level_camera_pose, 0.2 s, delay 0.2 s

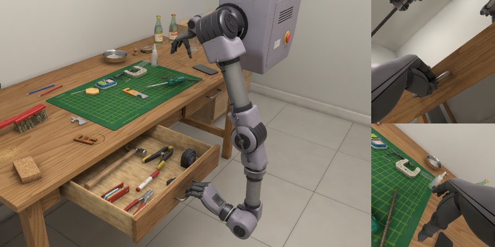R 8 675 1928, 0 100 0, -83 0 56, 96, tips 15 -12 123, 26 105 124, 5 106 125, -16 106 122, -40 102 103. L 64 884 1036, -78 36 52, 29 93 -20, 0, tips 14 -43 123, 21 -53 125, 5 -50 125, -12 -55 122, -30 -58 109. Base. Camera 1555, 2 50 87, 100 -5 0
R502669732500600500417500556096t500500500i500500500m500500500r500500500l500500500 L516721509422536552529593480000t500500500i500500500m500500500r500500500l500500500 B500500500

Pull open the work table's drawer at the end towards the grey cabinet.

L518721508422536552530593480000t505481490i499512495m500506496r500504498l500502500
